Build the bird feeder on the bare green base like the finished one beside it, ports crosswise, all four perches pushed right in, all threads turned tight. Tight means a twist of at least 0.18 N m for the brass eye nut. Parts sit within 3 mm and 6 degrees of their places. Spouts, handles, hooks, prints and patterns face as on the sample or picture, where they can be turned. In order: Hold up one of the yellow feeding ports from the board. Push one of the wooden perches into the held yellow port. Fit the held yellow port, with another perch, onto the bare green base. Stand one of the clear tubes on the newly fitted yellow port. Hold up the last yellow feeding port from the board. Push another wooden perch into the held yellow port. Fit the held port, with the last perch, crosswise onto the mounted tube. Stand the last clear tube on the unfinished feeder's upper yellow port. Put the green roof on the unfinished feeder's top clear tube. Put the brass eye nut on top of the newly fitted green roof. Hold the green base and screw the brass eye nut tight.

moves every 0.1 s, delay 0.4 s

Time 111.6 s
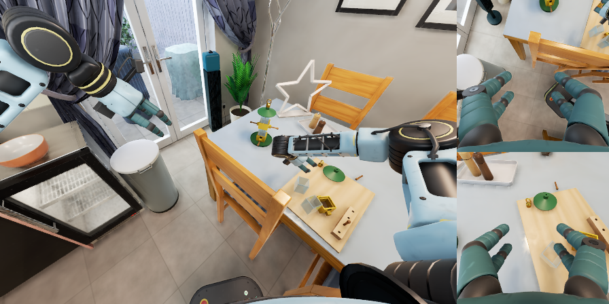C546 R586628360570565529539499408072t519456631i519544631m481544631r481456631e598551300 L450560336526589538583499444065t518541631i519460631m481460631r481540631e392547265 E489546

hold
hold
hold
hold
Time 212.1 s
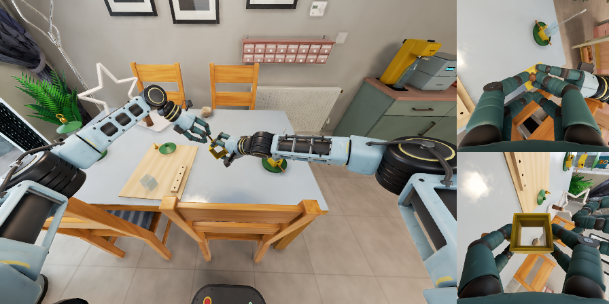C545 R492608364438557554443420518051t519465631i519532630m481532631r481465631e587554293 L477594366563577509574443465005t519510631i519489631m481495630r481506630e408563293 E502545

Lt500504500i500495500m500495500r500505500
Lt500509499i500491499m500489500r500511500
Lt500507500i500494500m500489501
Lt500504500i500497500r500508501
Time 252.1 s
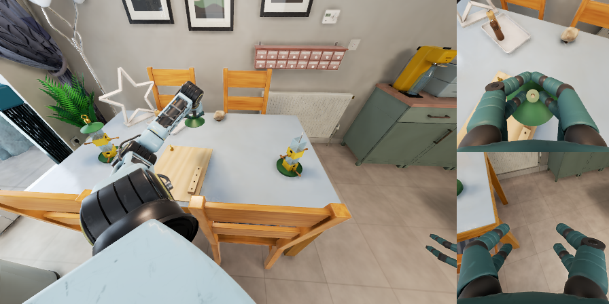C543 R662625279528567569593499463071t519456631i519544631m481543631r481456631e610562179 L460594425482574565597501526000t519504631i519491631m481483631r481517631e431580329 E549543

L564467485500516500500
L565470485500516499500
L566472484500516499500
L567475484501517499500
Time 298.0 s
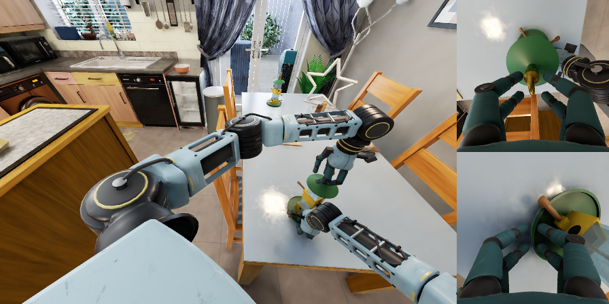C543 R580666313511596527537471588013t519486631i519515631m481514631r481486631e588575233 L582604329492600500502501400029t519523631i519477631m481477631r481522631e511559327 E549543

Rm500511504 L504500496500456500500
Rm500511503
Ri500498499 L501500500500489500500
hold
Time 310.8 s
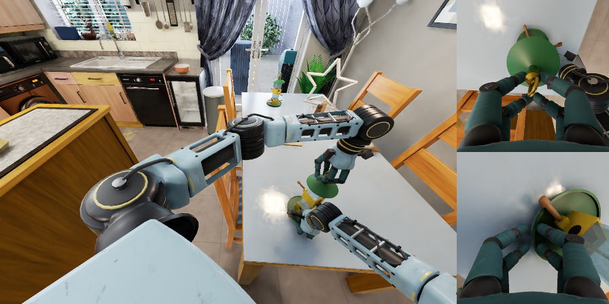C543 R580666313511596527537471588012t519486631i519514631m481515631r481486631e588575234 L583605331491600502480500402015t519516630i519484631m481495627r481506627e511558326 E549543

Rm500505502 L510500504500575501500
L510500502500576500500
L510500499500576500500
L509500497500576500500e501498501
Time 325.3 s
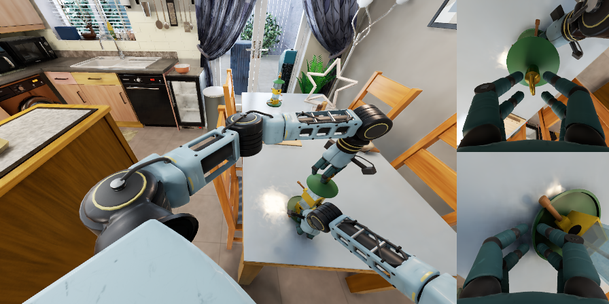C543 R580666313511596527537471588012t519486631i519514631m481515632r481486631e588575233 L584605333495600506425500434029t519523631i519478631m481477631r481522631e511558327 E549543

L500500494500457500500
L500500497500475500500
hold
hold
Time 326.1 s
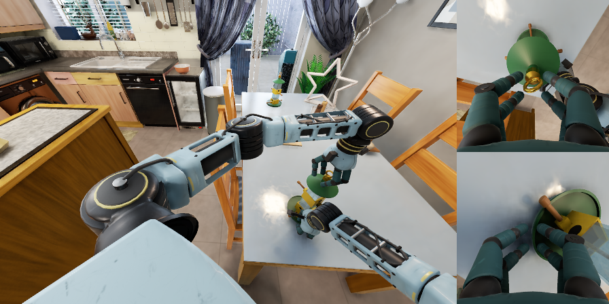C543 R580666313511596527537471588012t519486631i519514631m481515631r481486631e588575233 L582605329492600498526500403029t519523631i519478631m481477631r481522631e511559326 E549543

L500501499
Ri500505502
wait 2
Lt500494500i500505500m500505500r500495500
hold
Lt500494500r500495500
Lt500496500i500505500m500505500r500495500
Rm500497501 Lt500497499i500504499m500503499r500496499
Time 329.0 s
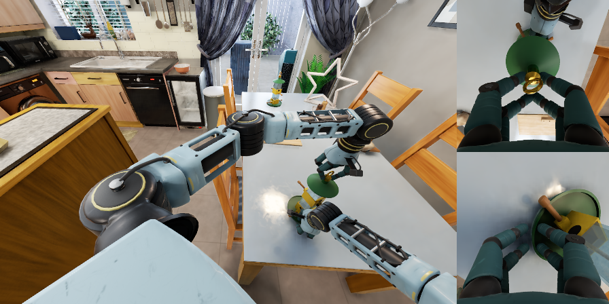C543 R580665313511596527537471588013t519486631i519514631m481514631r481486631e588575233 L588605334502600508405500531015t518515631i519484631m481494627r481505627e511556326 E549543

L503500488500577500500
Ri500499500 L501500488500575500500
L499500490500566500500
L498500492500553500500e502499499
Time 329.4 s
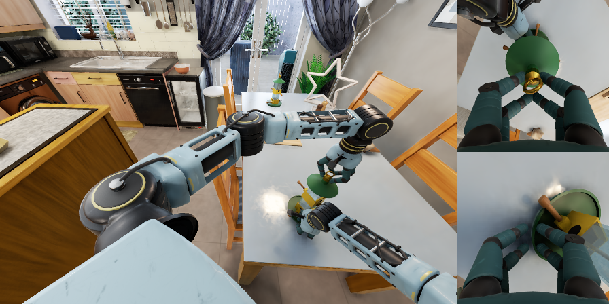C543 R580666313511596527537471588012t519486631i519513631m481514631r481486631e588575233 L591605332507600503461500592015t518515631i519484631m481494627r481505627e511556326 E549543

L498500494500534500500e502498499
L499499497500518500500e502497499
Ri500500501
Li499524489
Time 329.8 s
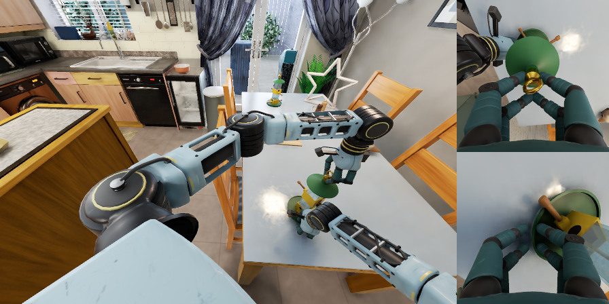C543 R580666313511596527537471588011t519486631i519513631m481514631r481486631e588575233 L591606328507600497536500593015t518515631i519484631m481494627r481505627e511556326 E549543

hold
Ri500501500
Rm500499500 Lt500492497i499513495m500506497r500494497
L500500499t500501500i500500499m500499500r500499500
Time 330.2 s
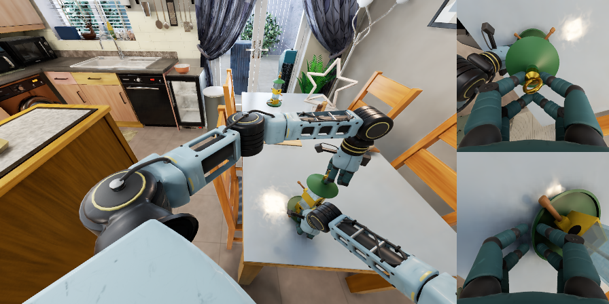C543 R580666313511596527537471588012t519486631i519513631m481514631r481486631e588575233 L591605328507600496550500587015t519515631i519484631m481494627r481505627e511556326 E549543

Lt500502500i500498500m500498500r500502500
Ri500501501 Lt500504500i500496500m500496500r500504500
Rm500500501 Lt500508500i500492500m500489502r500512502
Lt500509500i500492500m500487503r500514503
Ri500501501 Lt500505500i500496500m500488503r500513503
Lm500491502r500509502
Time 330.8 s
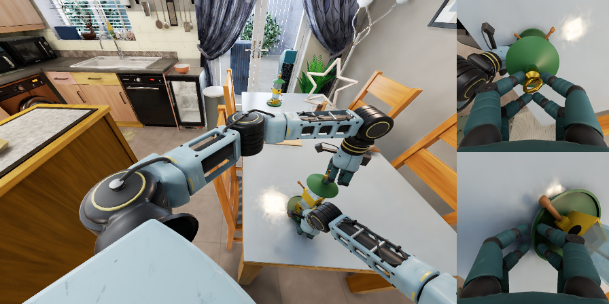C543 R580666313511596527537471588012t519486631i519514631m481514631r481486631e588575233 L591605328507600496550500587021t519518631i519481631m481491627r481507627e511556326 E549543

Ri500501501m500499500 L500499501500493500500r500506501
L501498503500480500500
Ri500502501 L501496505500462500500
L501494508500445500500
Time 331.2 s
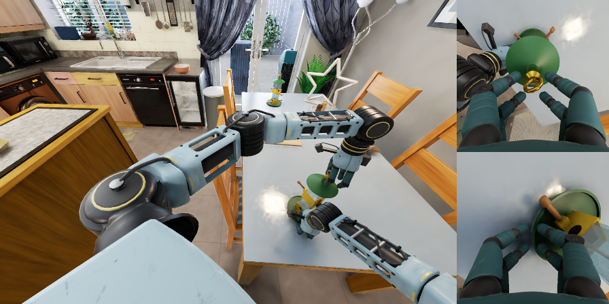C543 R580666313511596527537471588012t519486631i519514631m481515631r481486631e588575233 L591605328507600496550500587035t519526631i519475631m481478630r481521630e511556326 E549543

L500493510500433500500
L498492511500426499500e502495500
L496492510500423499500e501493501
L494492509500422500500
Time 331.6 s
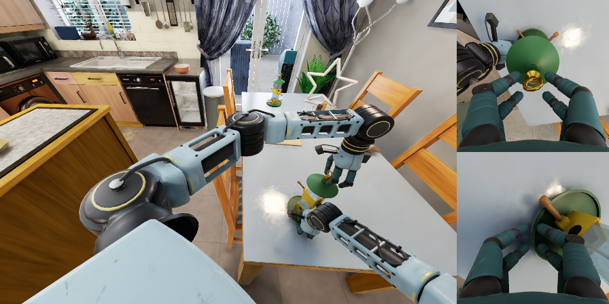C543 R580666313511596527537471588012t519486631i519514631m481515631r481486631e588575233 L591604329507600499518500598035t519526631i519475631m481476631r481524631e511556326 E549543

L493493507500428500500
Rm500498501 L493494505500439500500
L494496503500456500500
L496498502500474500500
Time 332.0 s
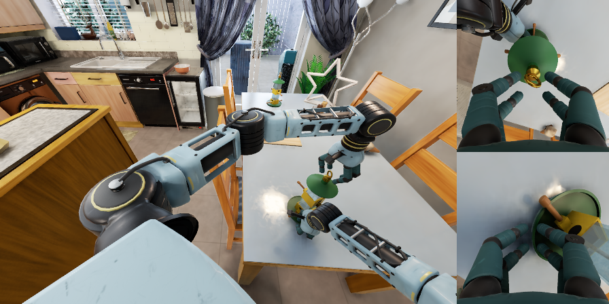C543 R580665313511596527537471588012t519486631i519514631m481515631r481486631e588575233 L590602333506600505438500579035t519526631i519475631m481476631r481525631e511554327 E549543

hold
hold
Ri500503501
hold
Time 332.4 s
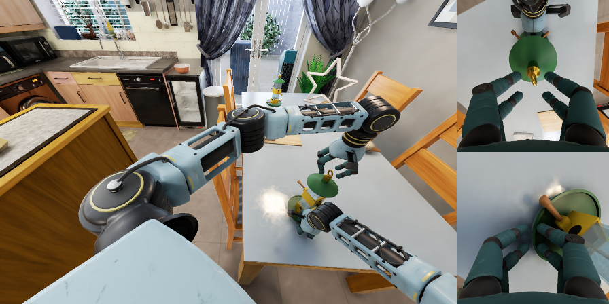C543 R580665313511596527537471588012t519486631i519514631m481515631r481486631e588575233 L588600334503600507405500533035t519526631i519475631m481476631r481525631e511553326 E549543

hold
L499499499
L499499498501500500500t500496500i500504500m500504500r500496500
Rm500498500 L499499498
Lt500496500i500504500r500496500
Lt500496500i500504500m500504500r500496500
Lt500496500i500504500m500504500r500496500
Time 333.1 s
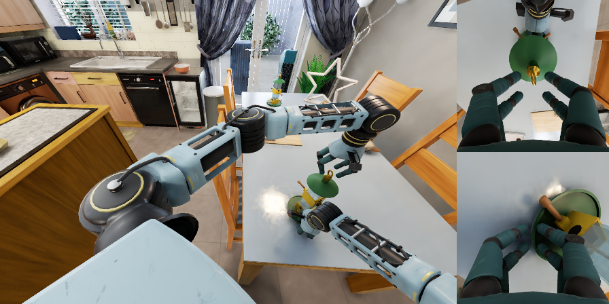C543 R580665313511596527537471588012t519486631i519514631m481515631r481486631e588575233 L588600334502600507404500529034t519525631i519475631m481476631r481524631e511553326 E549543

Lt500496500i500504500r500496500
Lt500496500i500504500m500504500r500496500
Ri500504502 Lt500496500i500504500m500504500r500496500
Lt500496500i500504500r500496500
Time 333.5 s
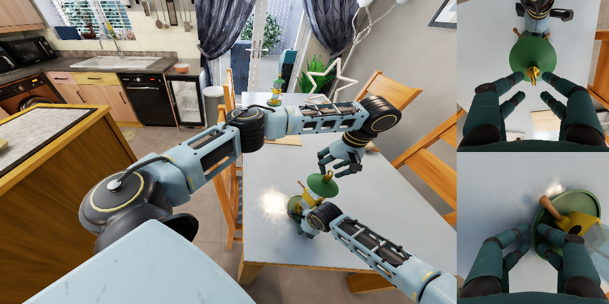C543 R580665313511596527537471588012t519486631i519514631m481514631r481486631e588575233 L588599334502600508404500529024t519520631i519480631m481480631r481520631e511553327 E549543

Lt500496500i500504500m500504500r500496500
Lt500496500i500504500m500504500r500496500
Lt500496500i500504500r500496500
Lt500499499i500502499r500498499
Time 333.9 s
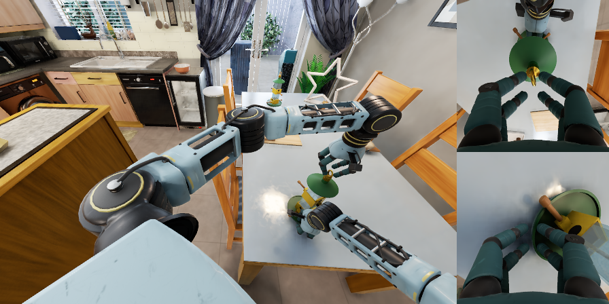C543 R580665313511596527537471588012t519486631i519514631m481515631r481486631e588575233 L588599334502600508404500529015t519515631i519484631m481485631r481515631e511553327 E549543

Lt500495498i500509497m500508497r500492497
Rm500497500 L500500499500502500500t500498499i500503499m500502499r500497499
L501500499500508500500t500494499i500508497m500508497r500492497
L502500499500517500500t500492497i500513494m500513494r500487494
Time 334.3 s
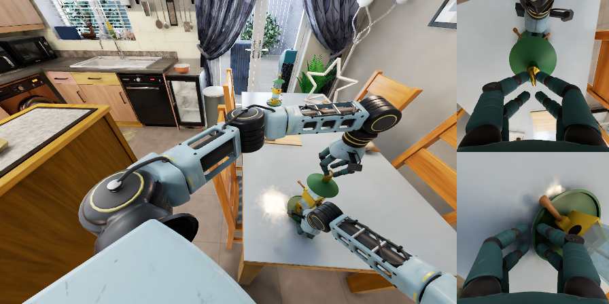C543 R580665313511596527537471588012t519486631i519514631m481515631r481486631e588575233 L588599334502600508404500529005t519510631i519489631m481489631r481510631e511553327 E549543

L503500498500528500500t500491496i500515493m500515493r500486493
L504500497500537500500t500505502i500496502m500497502r500504502
Ri500505501 L504499496500542500500t500508503i500493503m500496502e500498500
L503499495500545500500t500509503i500492503r500504502e500496501
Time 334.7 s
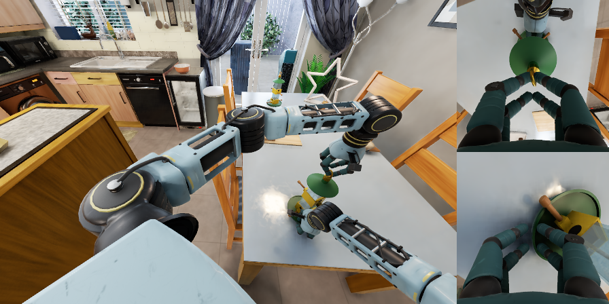C543 R580665313511596527537471588012t519486631i519514631m481515631r481486631e588575233 L588599334503600508407500536000t519505629i519494629m481494629r481506629e511553327 E549543

L503500494500546501500
Ri500502501 L503500493500545501500i500496502
Ri500498500 L502501494500540500500t499501500i500499500m500501500r500499500
Ri500497499 L501501495500532500500t499494498i500508497m500507497r500492497
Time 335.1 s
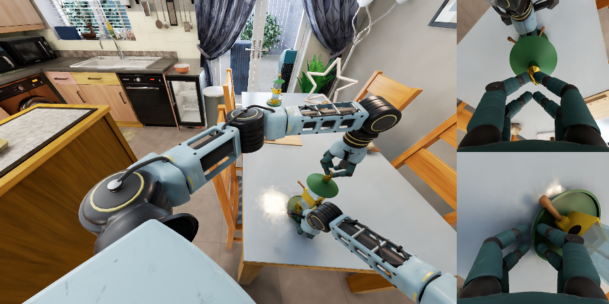C543 R580666313511596527537471588014t519486631i519516631m481514631r481486631e588575233 L590600333506600506431500572004t519511631i519490631m481491631r481509631e510553327 E549543

Ri500496499 L500500497500521500500t499489495i500517492m500514493r500486493
Ri500495498m500498500 Lt499486494i500522489m500517491r500483491
Li500520490m500515493r500486492
Ri500495499 Lm500514493
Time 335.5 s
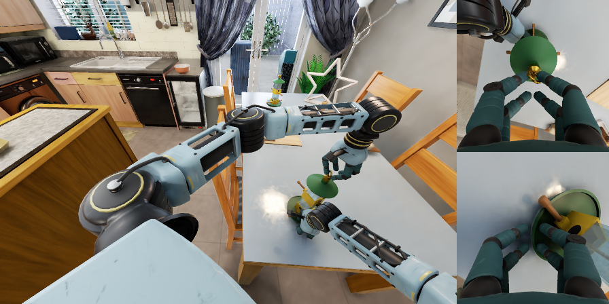C543 R580666313511596527537471588016t519486631i519518632m481514631r481486631e588575233 L591600331508600503470500595009t519512631i519487632m481492630r481508630e511553327 E549543

Ri500496499m500499501 L499499499t500491496i500514493r500487493
Ri500496499 Lt500493497i500512494m500512494r500488494
Ri500495499m500500501 Li500511495m500510495r500489495
L499499499500501500500t499494498i500509496m500509496r500491496
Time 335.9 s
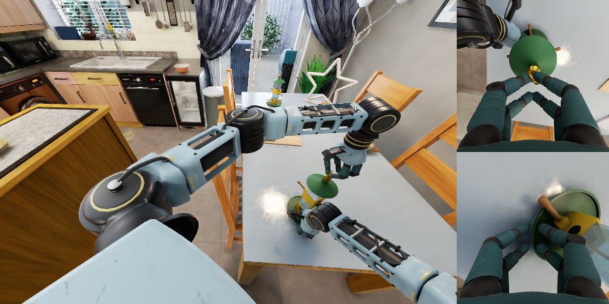C543 R579666313511596527537471588014t519486631i519516631m481513630r481486631e588575233 L591600330508600502479500598000t519508630i519494629m481494629r481505629e510553326 E549543

L499499498500507500500t499495498
L500499497500514500500i500508496m500508496r500492496
Ri500495499m500500502 L500499496500524500500t499496498i500507497m500507497r500493497
L500499495500532500500i500506497m500506497r500494497
Ri500494498m500501502 L499499494500537500500t499497499m500505498r500495498
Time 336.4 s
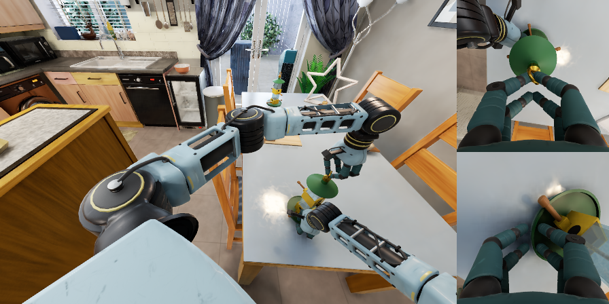C543 R579666313511596527537471588014t519486631i519516631m481513631r481486631e588575233 L591600330508600502481499598000t519508630i519494630m481494629r481506630e510553327 E549543

L498500494500539500500i500505498
L498500494500539500500
L498500494500538501500m500505498
Ri500499500 L497500495500534501500t499497499m500504498r500495498e501497499
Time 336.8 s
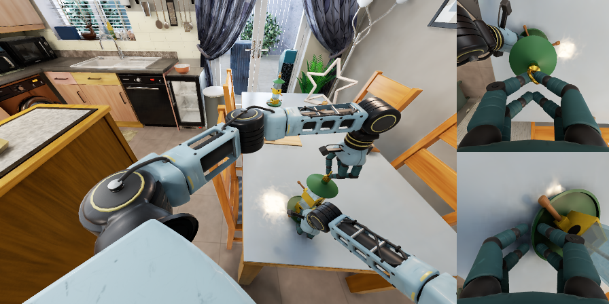C543 R580666313511596527537471588012t519486631i519514631m481514631r481486631e588575233 L591600329508600500511499599000t519508630i519493630m481494630r481506630e511554327 E549543

Rm500501501 L498500496500528500500i500504498r500496499
L498500497500518500500t499498499m500503499r500497499
Ri500500501 Li500504498m500502499
Li500503498r500498498
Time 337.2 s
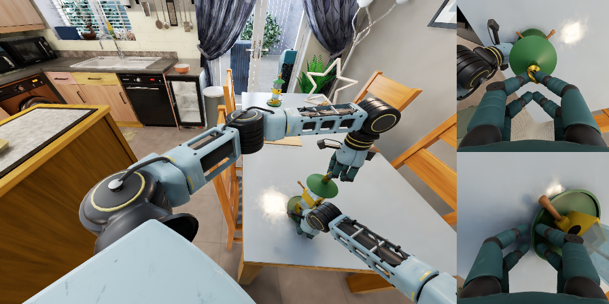C543 R580666313511596527537471588010t519486631i519512630m481514631r481486631e588575233 L591600327507600496551500586000t520509630i519493630m481494630r481506630e511554326 E549543

Ri500501500 Lr500498499
Lt498497499i500505498m500504498r500496498
Ri500502501m500501501 Lt498494498i500509497m500507497r500492497
Ri500502501 L500500499500504500500t498493497i500511495m500509496r500490495
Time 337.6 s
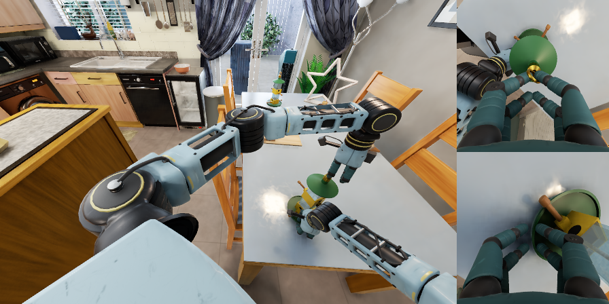C543 R580665313511596527537471588010t519486631i519512630m481514631r481486631e588575233 L590600327506600495563499577002t520510630i519492630m481493630r481506630e511553327 E549543

Ri500503501 L499500499500510500500
L498500498500515500500i500509496m500508497r500492497
Ri500503501 L498499498500518500500t498495498i500508496m500507497r500494497
L498499498500516500500i500507497
Ri500504502 Lm500506497r500494497
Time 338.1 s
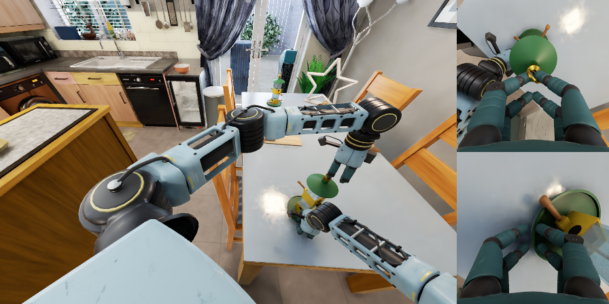C543 R580665313511596527537471588011t519486631i519512630m481514631r481486631e588575233 L590600327506600495566499575000t520509630i519493630m481494629r481505629e511553327 E549543

Li500507497
Lt498495498i500507497m500505498
Ri500505502 Lr500495498
Lt498496498i500506497
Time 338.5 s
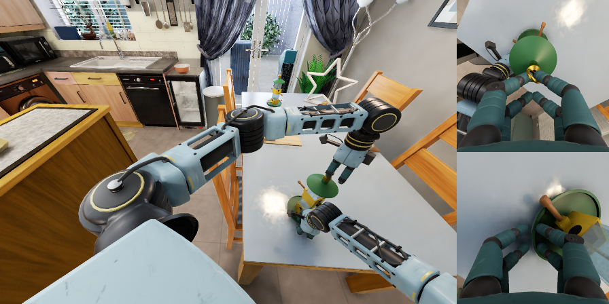C543 R580665313511596527537471588011t519486631i519513630m481515631r481486631e588575233 L590600326506600494577499563001t521510630i519492630m481494630r481506630e510553327 E549543

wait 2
Ri500506502 Lt498495498r500494497
Lt498494498i500509496m500507497r500493497
L500499499m500508496r500492496
Ri500507502
Rm500500501 Lm500507497
Lt498495498i500508496m500506497r500494497
Rm500500501 Li500507497m500505498
Ri500502501 Lt498496498i500506497r500495498
Ri500497499 Lt498500499i500501498m500499499r500501499
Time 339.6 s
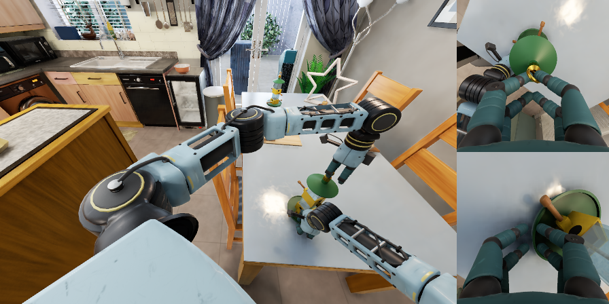C543 R580665313511596527537471588013t519486631i519515631m481515631r481486631e588575233 L590600326506600494578499562001t521510630i519492630m481494629r481506630e510553327 E549543

Ri500495499 Lt498509500i500491500m500489501r500511501
Lt498515501i500484501m500482502r500518502
Ri500494498 Lt499515501i500483501r500517501
Ri500494498 Lt499513501i500487501m500489501
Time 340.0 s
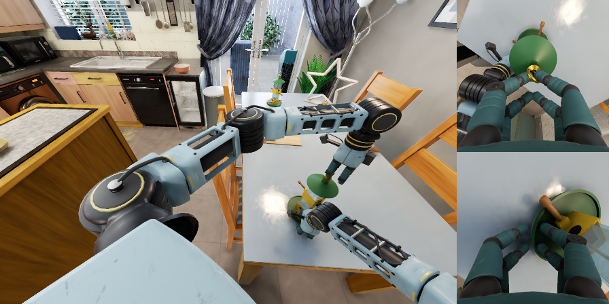C543 R580665313511596527537471588017t519486631i519519632m481514631r481486631e588575233 L590600326506600494578499562003t521510630i519491630m481493629r481507630e510553327 E549543

Ri500493498 Lt499504500i500495500m500495500r500505500
Lt499500500
L499500500i500501500
hold
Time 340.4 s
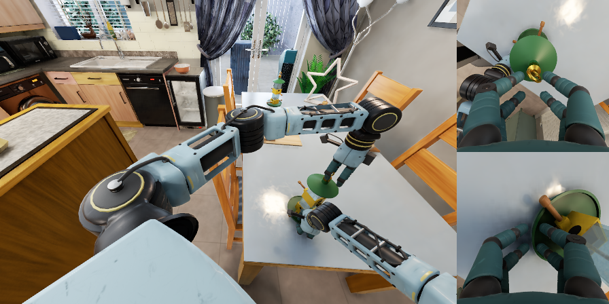C543 R580665313511596527537471588014t519486631i519516632m481514631r481486631e588575233 L590600326506600494579499562034t519525631i519476631m481477631r481523631e511553327 E549543

Ri500495499
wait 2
R498498494t500489500i500507499m500514502r500488500 L499493499
R497490490i500509499m500516501 L497485499500500499500
R493479481i500510499m500517501 L492474496501500497500
R487469471m500506499 L483466492503500493500
R480468456i500503501m500499499e528474476 L471463486506500488500
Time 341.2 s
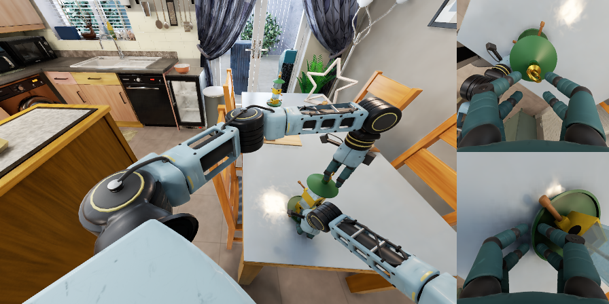C543 R580665313511596527537471588014t519485631i519515631m481514631r481486631e588575233 L589600326505600494579499562034t518526631i519475631m481475631r481525631e510553327 E549543

R476471446e528473472 L459464481507500483500
R475476443e524480471 L450468477508500481500
R476480446m500498500e520485472 L446473476508501482500
R480484456e514488479 L448477477506501485500
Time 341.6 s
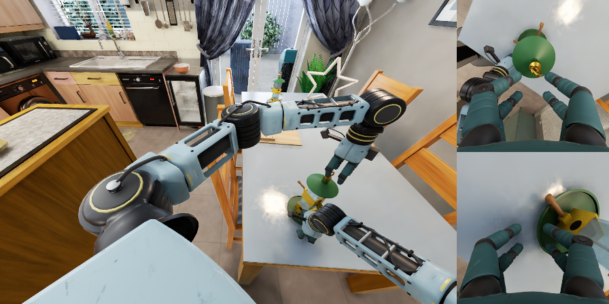C544 R576659306510596526537472588034t519475631i519525630m481529632r481475631e595569227 L586591324510599496578494562034t518526631i519475631m481475631r481525631e503550331 E549543

R485488467e509493485 L454479479505501488500
R491492480e505494492 L463482483503500493500
Re502499496 L473486488
L484491492500500499500
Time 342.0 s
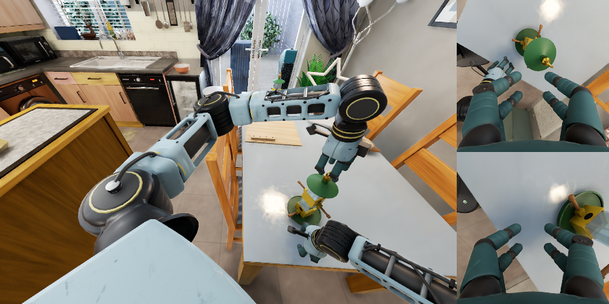C544 R569652289511596527537471588035t519475631i519525631m481526631r481474631e603563218 L572581318531595506575472560034t518526631i519475631m481475631r481525631e484550341 E549543

hold
hold
hold
hold
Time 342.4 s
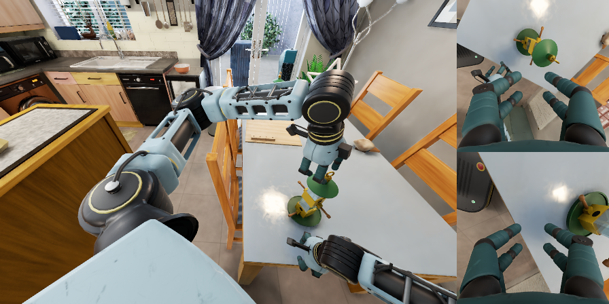C543 R567649283510596526537472589035t519475631i519525631m481526631r481474631e604562216 L561575313539592509572463559034t518526631i519475631m481475631r481525631e475549343 E549543

hold
hold
L500500498
hold
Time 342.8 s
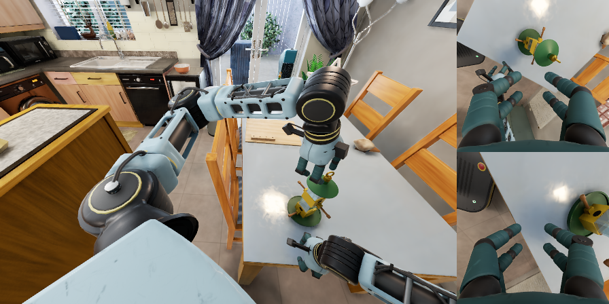C543 R566649283510596526537472589035t519475631i519525631m481526631r481474631e604562215 L559575313539592509572464559034t518526631i519475631m481475631r481525631e475549343 E549543

hold
hold
hold
hold
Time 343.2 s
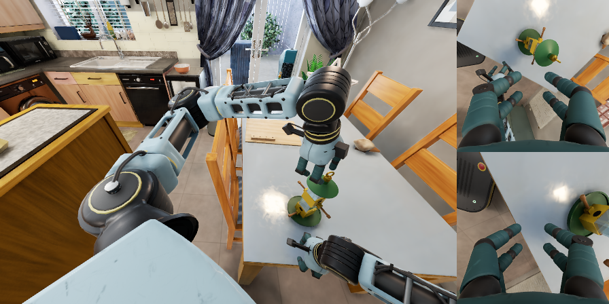C543 R566649283510596526537472589035t519475631i519525631m481526631r481474631e604562216 L559575313539592509572464559034t518526631i519475631m481475631r481525631e475549343 E549543

hold
hold
hold
hold
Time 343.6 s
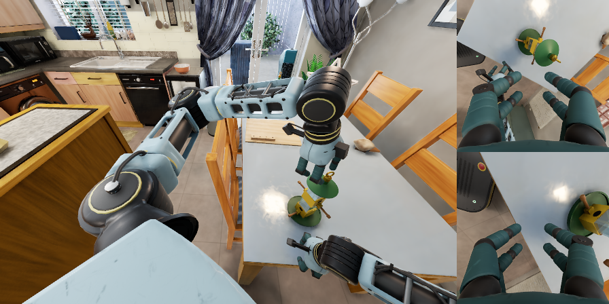C543 R566649283510596526537472589035t519475631i519525631m481526631r481474631e604562216 L559575313539592509572464559034t518526631i519475631m481475631r481525631e475549343 E549543

done
